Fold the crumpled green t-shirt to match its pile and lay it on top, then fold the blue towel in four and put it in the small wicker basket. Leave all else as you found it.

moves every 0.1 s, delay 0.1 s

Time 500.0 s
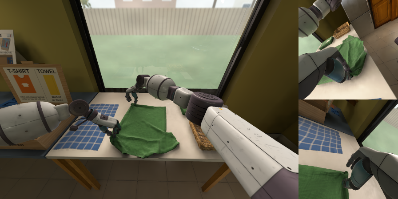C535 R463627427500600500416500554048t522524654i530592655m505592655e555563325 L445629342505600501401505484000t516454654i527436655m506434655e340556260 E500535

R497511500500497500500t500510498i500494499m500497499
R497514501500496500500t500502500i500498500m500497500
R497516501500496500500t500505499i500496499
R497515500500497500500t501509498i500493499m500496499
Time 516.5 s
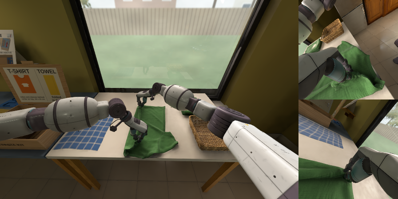C535 R481634423482598510413480546000t521548654i531564655m506561655e581577318 L483633338490599500401490494000t520452654i534437655m505436654e363559291 E500535

hold
hold
hold
R499497500500500499500 L497495501500500498500
R498494501499500498500 L494489502500500497500
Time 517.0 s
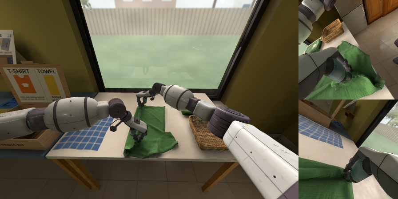C535 R481634423482598509413480546000t521548654i531564655m506561655e581576318 L483633338490599500401490494000t520452654i534437655m505436654e362559290 E500535

R496490501498500496500 L488483502500500495500
R494489501497500494500 L484480503500500494500
R493488502497500494500 L481482503500500493500
R491491502497500494500 L479485504500500493500e483496480
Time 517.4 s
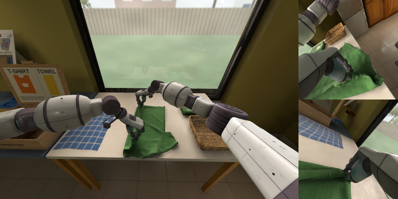C535 R480630424489599506412487546000t521548654i531564655m506561655e577571321 L478626339498600500400498494000t520452654i534437655m505436654e356558284 E500535

R488492503497500494500 L476489504500499494500e482496478
R485493503497500494500 L475490505501499494500e483496478
R483494503497500495500 L474493504500499494500
R482496503498500496500 L473495504500499495500
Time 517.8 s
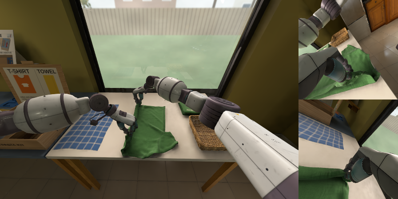C535 R475627425497600502412496547000t521548654i531564655m506561655e566565324 L468621340507600501400507493000t520452654i534437655m505436654e348556274 E500535

R484499503499500497500 L473500504500499496500
R486502503e480494503 L473505504500499498500
R486505503 L474509504500499499500
R487507502 L476511504500499499500
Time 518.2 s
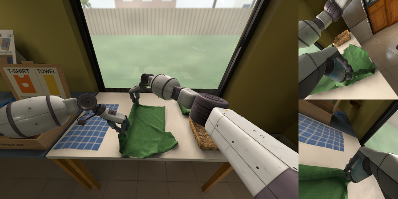C535 R468627426500600500412500547000t521548654i531564655m506561655e557563325 L457621342512599501401512492000t520452654i534437655m505436654e344557266 E500535

R488509501 L478514503
R489509502 L480515503
R491511502 L484518502500500502500e498500496
R493513501 L487520502500500503500
